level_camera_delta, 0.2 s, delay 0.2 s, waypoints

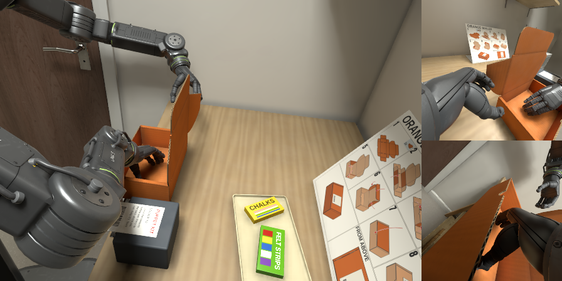R -128 579 598, 38 93 -2, 14 -3 99, 81, tips 12 -9 102, 18 85 105, 3 90 105, -10 90 102, -23 88 86. L -54 453 785, -26 66 -71, -92 5 38, 45, tips 12 -10 104, 17 -68 105, 4 -68 105, -10 -69 102, -23 -71 92. Base. Camera 1442, 4 60 80, 100 -7 0

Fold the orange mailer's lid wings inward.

R500508498498501500489t504503501i504490502m500500500r500500500l500500500 L598496492470471515499t500500500i500500500m500500500r500500500l500501501 B500500500
